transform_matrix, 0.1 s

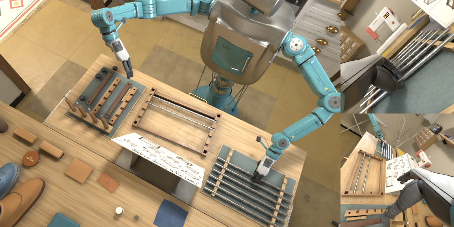R 571 -351 352, 0 0 -100, 42 91 0, 96, tips 15 -12 123, 21 106 124, 4 106 125. L 561 418 31, 28 3 -96, -95 -11 -28, 10, tips 15 -34 124, 21 -58 126, 4 -59 125. Base. Camera 1041 148 1271, -38 -20 -90, -55 83 5
right matrix: -0.907 0.420 0.004 0.571 0.420 0.907 0.001 -0.351 -0.003 0.002 -1.000 0.352; gripper: 0.096; thumb: 0.015 -0.012 0.123; index: 0.021 0.106 0.124; middle: 0.004 0.106 0.125
left matrix: 0.112 -0.954 0.278 0.561 -0.994 -0.108 0.029 0.418 0.002 -0.280 -0.960 0.031; gripper: 0.010; thumb: 0.015 -0.034 0.124; index: 0.021 -0.058 0.126; middle: 0.004 -0.059 0.125
base: 0.000 0.000 0.000

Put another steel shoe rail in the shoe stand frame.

left matrix: 0.112 -0.954 0.278 0.560 -0.994 -0.108 0.030 0.418 0.002 -0.279 -0.960 0.031; gripper: 0.000; thumb: 0.016 -0.043 0.121; index: 0.021 -0.050 0.123; middle: 0.004 -0.056 0.123
